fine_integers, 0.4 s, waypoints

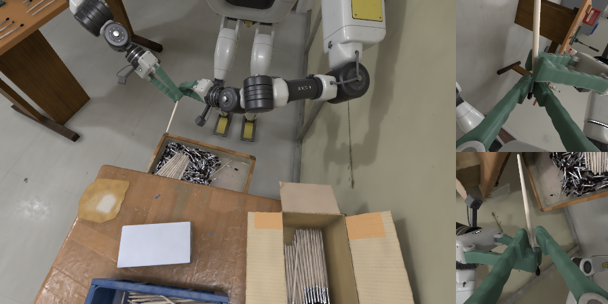R 492 -162 92, 27 75 -60, -22 -56 -80, 12. L 458 -146 97, -41 -80 -43, 2 -48 88, 3. Camera 1001 111 739, -46 -7 -89, -20 98 2
49153,-16204,9244,-21812,3982,-1835,1177,45770,-14618,9697,20339,-2365,-4435,344

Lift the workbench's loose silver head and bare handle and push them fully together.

49528,-16201,9205,-21815,3953,-1811,1905,45809,-14597,9690,20342,-2360,-4422,0
